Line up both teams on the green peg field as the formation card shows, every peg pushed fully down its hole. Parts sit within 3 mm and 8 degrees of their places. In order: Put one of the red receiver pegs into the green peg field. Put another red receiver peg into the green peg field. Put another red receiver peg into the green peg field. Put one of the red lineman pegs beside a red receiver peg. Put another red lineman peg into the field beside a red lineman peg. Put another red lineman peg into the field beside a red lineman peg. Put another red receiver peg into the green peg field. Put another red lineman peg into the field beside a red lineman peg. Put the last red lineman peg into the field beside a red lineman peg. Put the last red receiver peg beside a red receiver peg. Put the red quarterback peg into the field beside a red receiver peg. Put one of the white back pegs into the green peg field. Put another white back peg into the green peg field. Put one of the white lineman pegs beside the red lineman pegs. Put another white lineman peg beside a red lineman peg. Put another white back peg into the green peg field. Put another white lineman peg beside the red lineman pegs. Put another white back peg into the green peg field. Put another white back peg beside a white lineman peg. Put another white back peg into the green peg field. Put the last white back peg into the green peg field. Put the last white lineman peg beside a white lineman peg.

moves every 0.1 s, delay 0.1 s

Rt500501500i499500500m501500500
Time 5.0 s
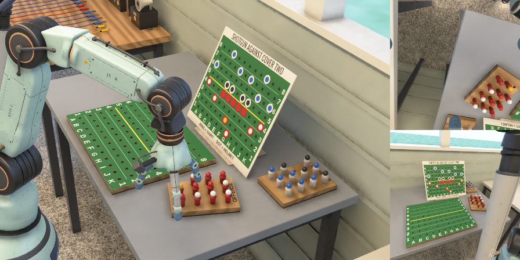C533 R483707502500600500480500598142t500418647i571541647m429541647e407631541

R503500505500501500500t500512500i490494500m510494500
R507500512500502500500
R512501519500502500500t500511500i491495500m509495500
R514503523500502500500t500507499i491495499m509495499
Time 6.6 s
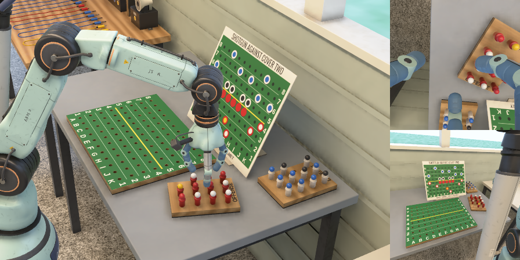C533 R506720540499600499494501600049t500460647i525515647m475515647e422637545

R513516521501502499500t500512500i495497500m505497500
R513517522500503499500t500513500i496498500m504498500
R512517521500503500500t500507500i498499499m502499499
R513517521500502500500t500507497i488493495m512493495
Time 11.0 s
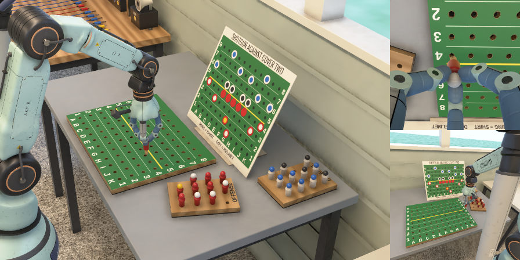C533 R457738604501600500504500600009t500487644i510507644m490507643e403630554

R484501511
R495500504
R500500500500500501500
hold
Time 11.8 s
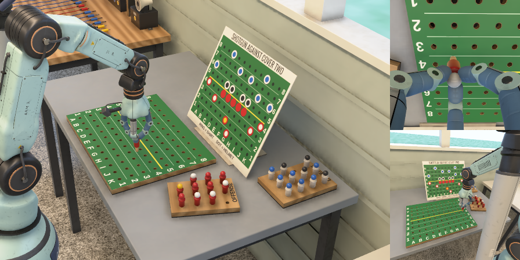C533 R454742608499600503504497600009t500487644i510507643m490507643e404630554

R501526500501500500500
R500527500
R500526500
R500527500
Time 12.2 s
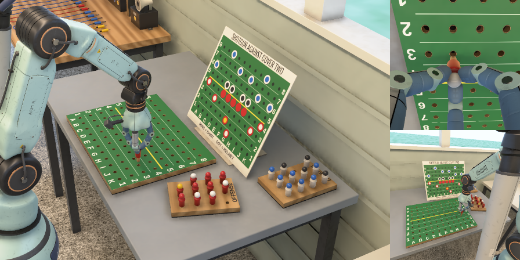C533 R454752608499600503504497600009t500487644i510507643m490507643e409633559

R500528500i475484479m525484479
R500519500
R500510499
hold
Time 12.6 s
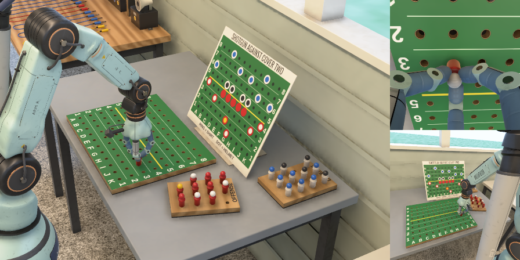C533 R454757608500600504504496600009t500487644i510507643m490507643e412634561

hold
hold
hold
hold
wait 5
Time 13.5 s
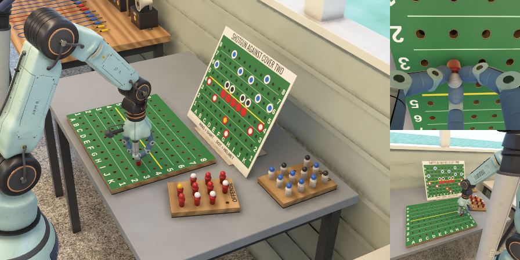C533 R454757608500600504504496600009t500487644i511507643m490507643e411634561

hold
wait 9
R500505500t500513493i483490489m516490489
R500501500t500502499i497498499m503498499
R500500500t500498500i501501500m499501500
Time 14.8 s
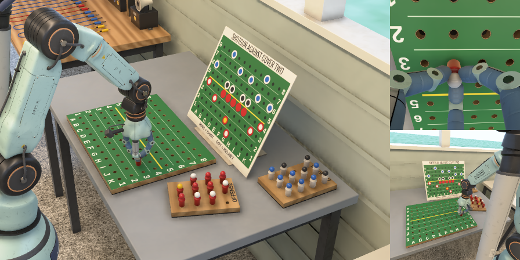C533 R454757608499600504504496600011t500486644i511507643m490507643e411634561

Rt500497500i502501500m498501500
hold
hold
R501485499m499500500
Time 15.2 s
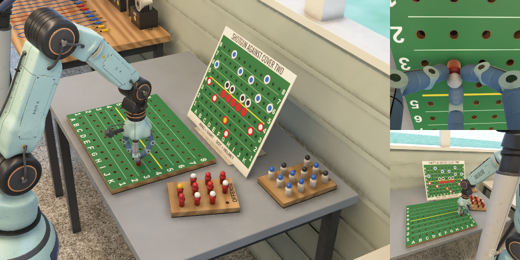C533 R454757608499600503504497600015t500483644i513508643m488508643e411634561

R504470497
R516470486m499501500
R530480475499500500500t500497502i503502502m496502502
R539490470t500496502i505502503m495502503
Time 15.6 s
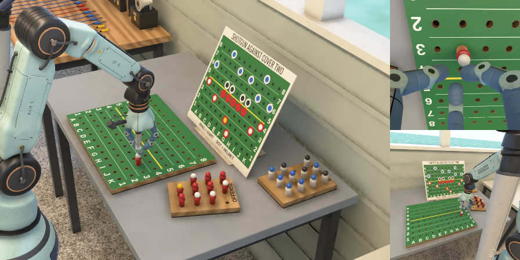C533 R463746600499600503504497600018t500482645i514509644m486509644e408632556

R540496468t500495502i505503503m494502503
R540499467i504502502
R540500467499500499500
R540501467498500499500
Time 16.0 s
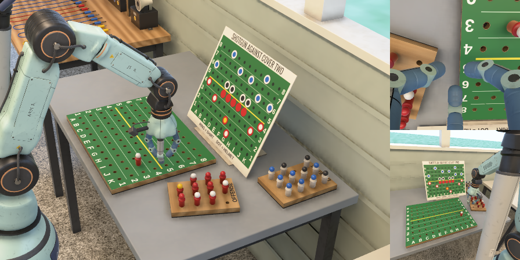C533 R478745588499600503505497600027t500478646i518511646m481511646e414634555

R541501467t500499500i501501500
R541501467
R540502468499500499500
R539504467
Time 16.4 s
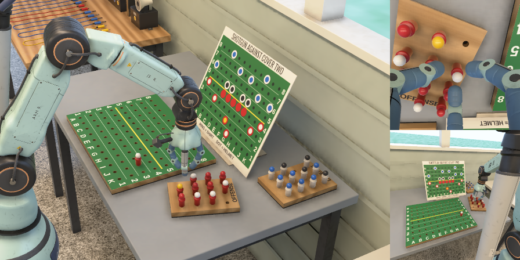C533 R495746574499600502505498600028t500477646i519512646m481511647e424639554

R538506468498500499500
R534507472
R526506480m499501500
R514504489
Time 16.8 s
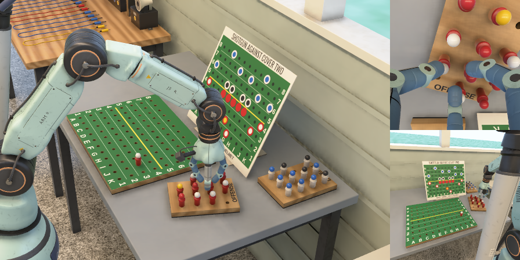C533 R510748562499600500504500600029t500477646i519512646m481511647e434645552

hold
R500500500
hold
R500502500
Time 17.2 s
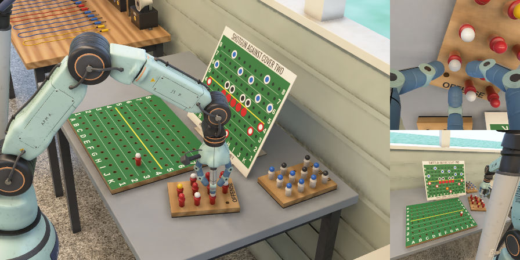C533 R511748561500600500505500600029t500477646i519512646m480512647e435646552

R499510501
R499517501t500505500i495497500m505497500
R499518501t500511500i490494500m510494500
R500514500t500511500
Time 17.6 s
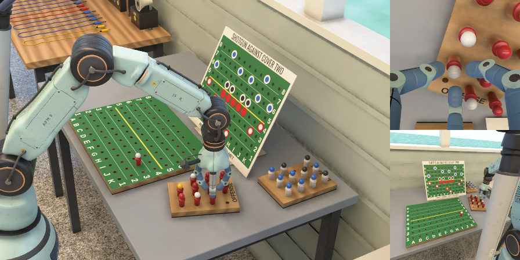C533 R511754561500600500505500600021t500482646i516510647m484510647e437647552

R500508500t500506498i491494496m509494496
Rt500515491i480488486m520488486
Rt500523485i471483476m530483476
Ri473485479m528485479
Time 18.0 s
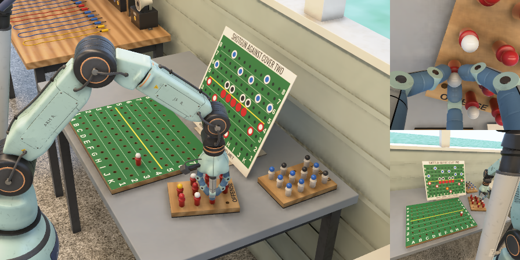C533 R511756561500600500505500600009t500487645i511506645m489506645e438648552

R500497500t500524484i471483475m530483475
R500483500t500524484i470483475
R498469501
R491462510
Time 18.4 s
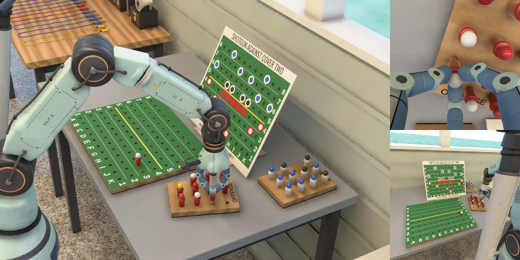C533 R510749561500600500505500600008t500488645i510506645m489506645e435646552

R484463520
R476474531
R469487538
R466496541501500501500
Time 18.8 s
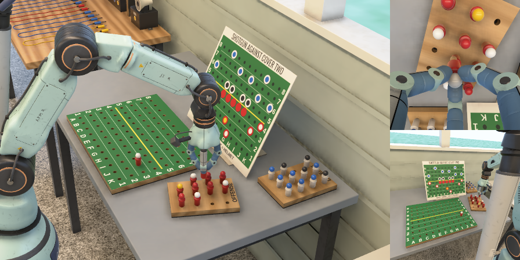C533 R499738575501600500505500600008t500488645i510506645m489506645e424639554

R467499541
R467500542
R466500541
R466500541
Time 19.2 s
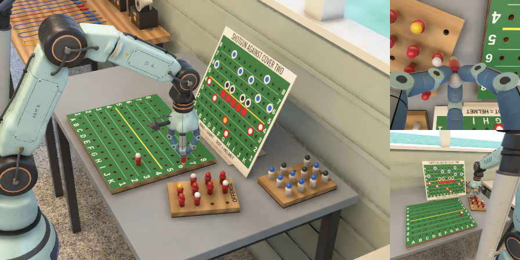C533 R484738593500600500505500600008t500488645i510506645m489506645e417636557

R466500541
R466500541501500501500
R467500541
R467500541
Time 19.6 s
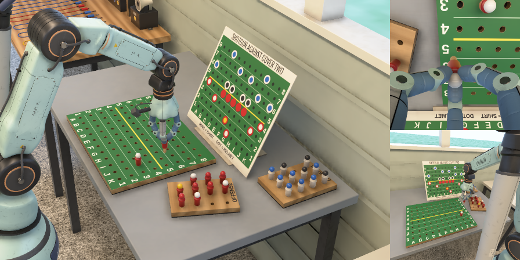C533 R471738609500600501505499600008t500488645i510506645m489506645e412634560

R466500541502500501500
R466500541
R467500541
R466500542
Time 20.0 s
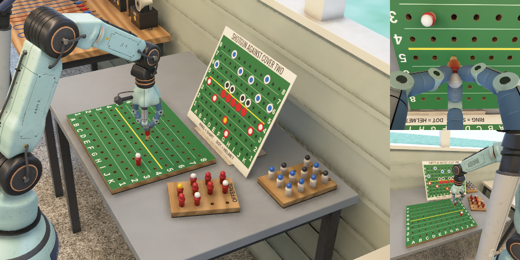C533 R457738627500600502505498600008t500488645i510506645m489506645e410635565

R467500541
R467500541
R467500541
R466501541
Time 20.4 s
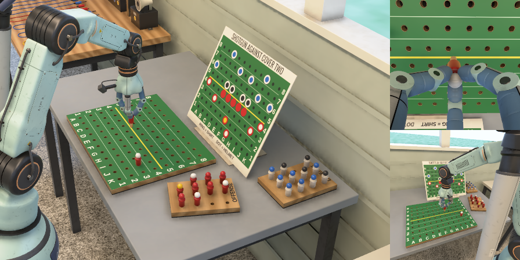C533 R442738645500600502505498600008t500488645i510506645m489506645e409637574

R466501541
R467502540
R468503539502500501500
R472503535
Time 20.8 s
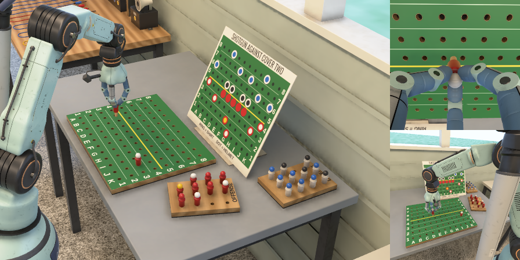C533 R428739663500600503505497600008t500488645i510506645m489506645e407641585

R478502527
R487502515
R496501505
hold
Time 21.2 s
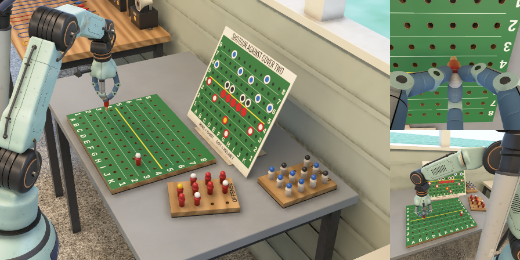C533 R422739670499600503505497600008t500488645i510506645m489506645e405643590

hold
R501515499501500499500
R501529499502500498500
R501531499i471482475
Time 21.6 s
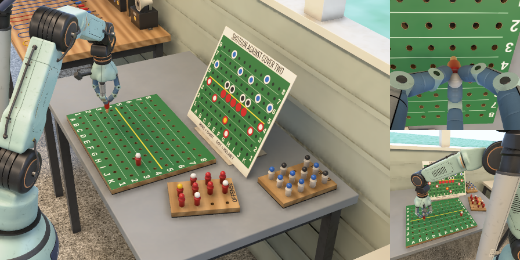C533 R422745670500600505505495600008t500488645i510506645m489506645e406644591

R501528499
R501529500
R500529500
R500519499
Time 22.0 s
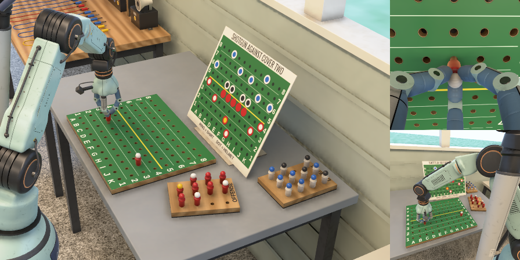C533 R422757670501600506505494600008t500488644i510506645m489506645e407648596

hold
R500510499
hold
R500509499t500518490i476486483m524486483
R500505499t500506497i491495495m509495495
R500501499t500499500i501500500m499500500
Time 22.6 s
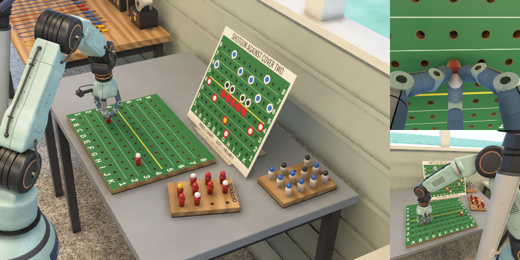C533 R422757670501600506505494600008t500488644i510506645m489507645e407647595

R500500500t500497500i503501500m497501500
Rt500495500i504502500m496502500
Rt500492500i507504500m493503500
Rt500490502i507504501m493504501
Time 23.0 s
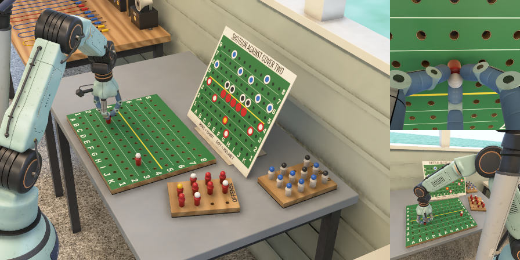C533 R422757670501600505505495600019t500483645i515509645m485509645e407648595

Rt500495502m495503501
R501497500i502501501m498501501
R502483499
R505471495
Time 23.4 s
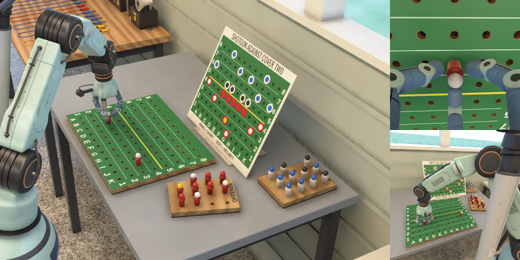C533 R423754670501600505505495600029t500477647i520512646m480511646e407647594

R517471483
R530481471
R538490464
R539497461499500500500
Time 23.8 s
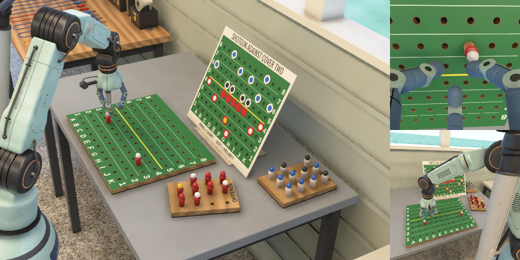C533 R434745659501600506505494600029t500478647i519511646m480511647e409641584

R539500461
R539500462
R539500463499500500500
R540500461498500500500
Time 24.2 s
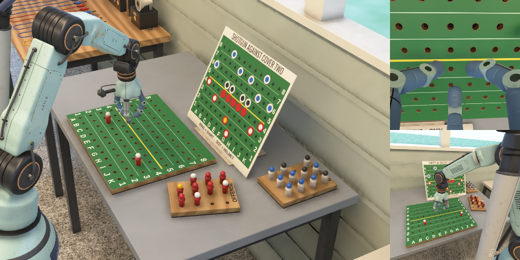C533 R450745642500600505504495600029t500478647i519511646m480511647e413639575

R539500462
R539500462
R539500462
R539500462499500499500
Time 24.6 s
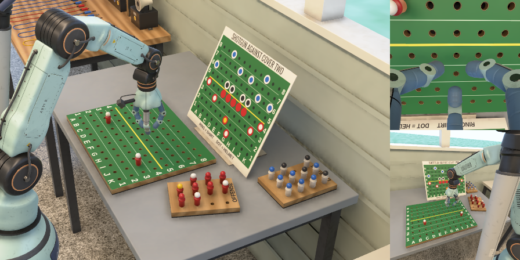C533 R465745628500600504504496600029t500478647i519511646m480511647e417638569

R539500462
R539500462498500500500
R539500462
R539500462
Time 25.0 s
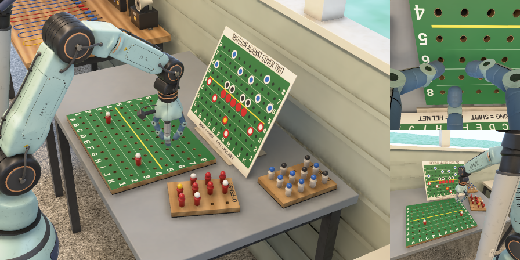C533 R484745609499600503504497600029t500478647i519511646m480511647e422640565

R539500461499500499500
R539500462
R539501463
R539502462
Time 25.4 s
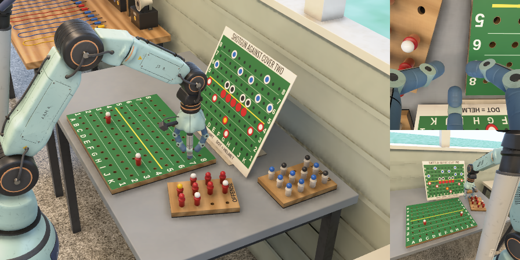C533 R499745594500600502504498600029t500478647i519511646m480511647e430644561

R539504462498500499500
R538505463
R532506469
R525506475499500500500
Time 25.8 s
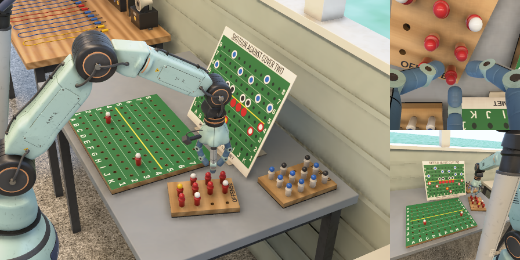C533 R517747577500600501504499600029t500478647i519511646m480511647e439650558

R514504486
hold
R501500500
hold
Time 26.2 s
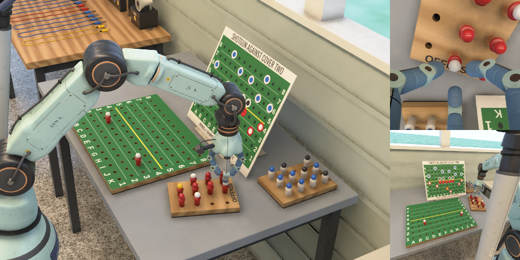C533 R520748573500600500504500600029t500478647i519511646m480511647e442653557

R500502500
R500510500
R500518501t500506500i495497500m505497500
R500518501t500505499i497498499m504498499
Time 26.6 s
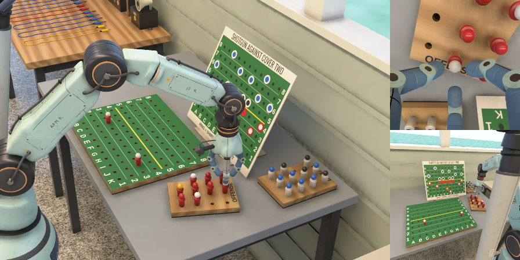C533 R521751573500600500504500600029t500478647i519511646m480511647e443654557

R500514500t500512495i486492493m514492493
Rt500505500i496498500m504498500
R500503500t500502501
Rt500504499i495497498m506497498
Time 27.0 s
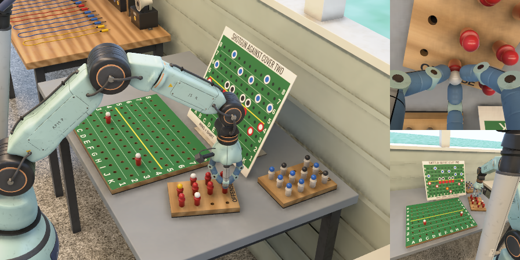C533 R521756573500600500504500600015t500485646i513508646m486508646e444655557

R500501500t500515491i481488487m520488486
R500497500t500524484i471482475m530483474
R500483500t500522485i472484477m527484477
R499469502i474484479m524484480
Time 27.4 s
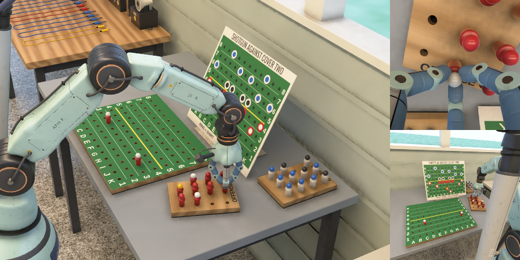C533 R521755573500600500504500600009t500487645i511507644m490507643e444654557

R491461510
R483463520500499500500
R474474531501498500500
R469488538
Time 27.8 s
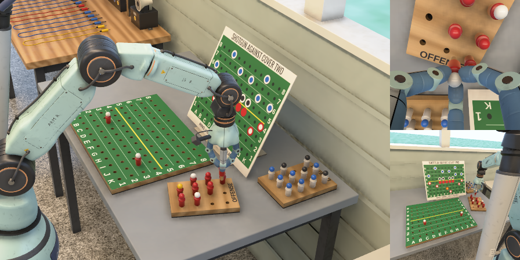C533 R516739579501600500503500600009t500487645i510507644m490507643e435647559

R467496541500499501500
R466499541500498501500
R466500541
R466500541501498500500
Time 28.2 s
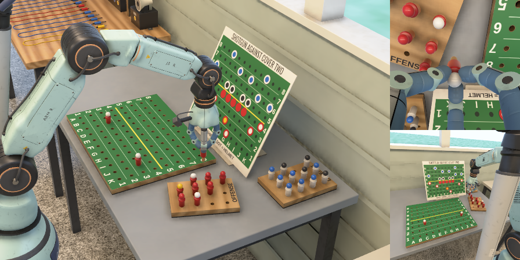C533 R501738597500600500501500600009t500487645i510507644m490507643e427643563

R466500542
R465500542501498501500t500522485i475483479m524483480
R465500542501498501500
R466499542
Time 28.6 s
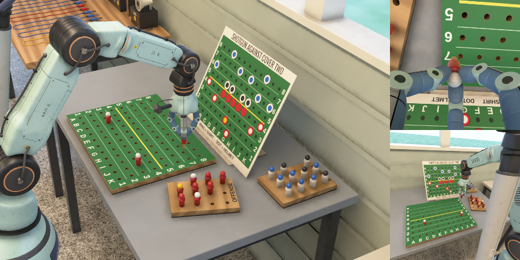C533 R484738618500600501498499600009t500487644i510507644m490507643e422641568

R466500541501499501500
R465500541501498501500
R465500542501498500500
R466500541501498500500m523483481
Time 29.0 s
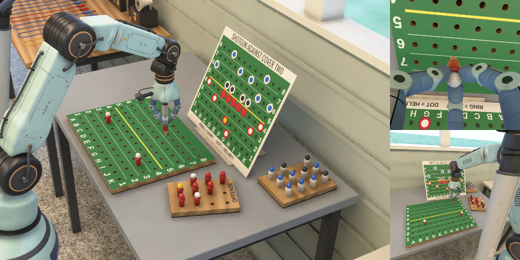C533 R471738633500600502496498600009t500487644i510507644m490506643e418641574

R465501542501498501500
R466500541501498501500
R466500541
R466500541501499500500
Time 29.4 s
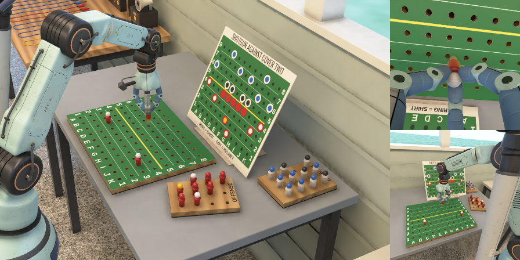C533 R456738651500600502493498600009t500486644i510507644m490506643e415643582

R466500541501498501500
R466500542501498501500
R465501542501498500500
R465501541501498500500t500523485i476482479m522482481
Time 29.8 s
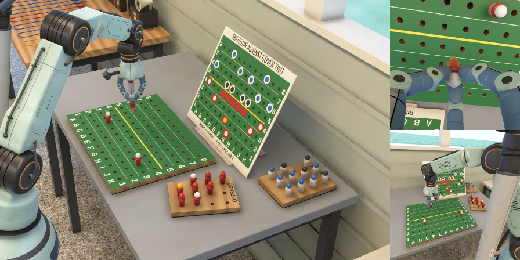C533 R441738670499600503491497600009t500486644i510507644m490506643e411648593

R465502541
R467503540501498501500
R472503535
R478502527501499500500
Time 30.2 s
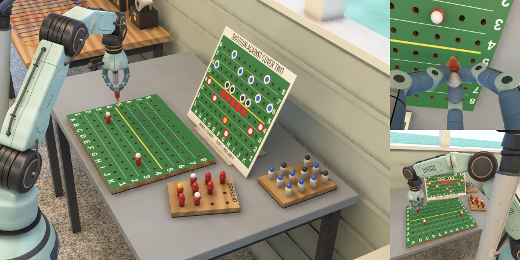C533 R427739687499600503488497599009t500486644i510506644m490506643e407655605

R487501515501499500500
hold
hold
hold
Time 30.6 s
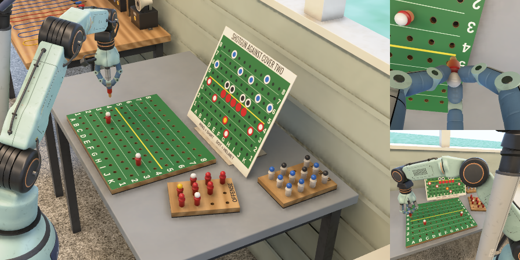C533 R422739693499600504487496599009t500486644i510506644m490506643e405657608

R501516501
R501532501499500501500
R501534501498500501500
R500529500499500500500
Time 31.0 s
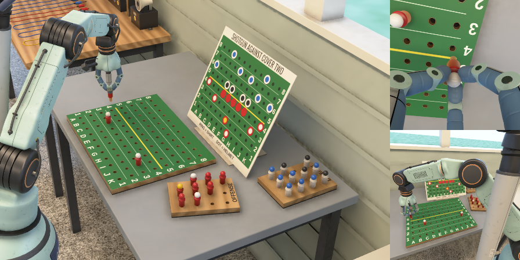C533 R423749693498600502487497599009t500486644i510506644m490506643e406661611

R500528500
R500528499i477482479m521482482
R500520499
hold
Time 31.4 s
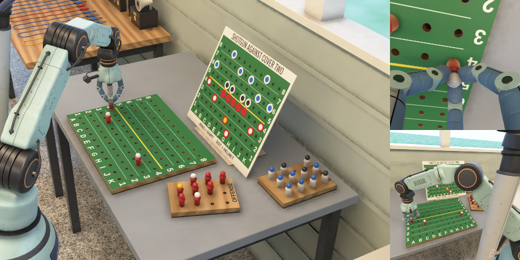C533 R422757693498600503487497599009t500486644i510506643m490506643e407663612

Rt500522486i475485479m526485479
hold
Rt500517491i480488486m520488486
R501505500t500506497i492495496m507495496
R501501500t500499500i501500500m499500500
R500500500t500497500i503501500m497501500
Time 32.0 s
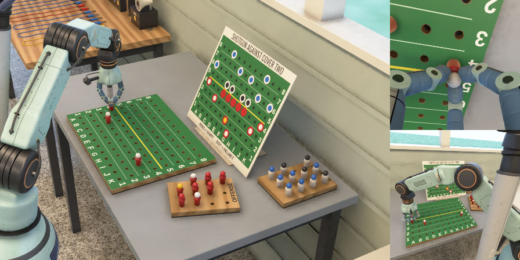C533 R422757693498600502487497599012t500485644i512507644m489507644e407663612

Rt500497500
hold
hold
R502484499
R505469496
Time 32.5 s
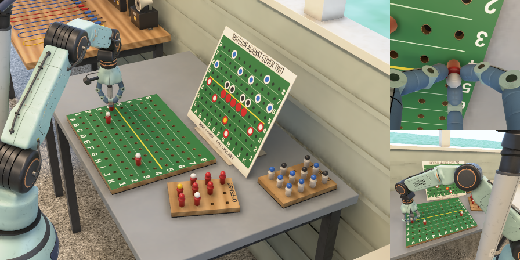C533 R422757693498600502487498599016t500482644i513508643m487507643e407662612

R515470483i501501501m498501501
R527481470500501500500t500498501i503502502m496502502
R533490463499502500500t500496502i505503503m495503503
R535496461499502500500t500496502m495503502
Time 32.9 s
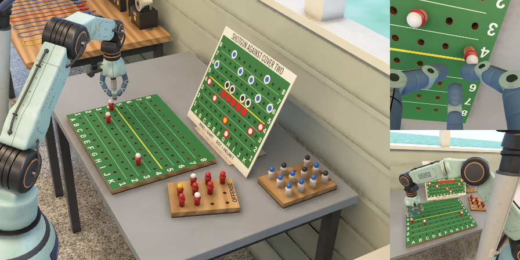C533 R431746684499600503488497599019t500482645i515509645m485508644e410654602

R535499461499502500500
R536500460499502500500t500498501i502501501m498502501
R535500461499502499500
R536500461
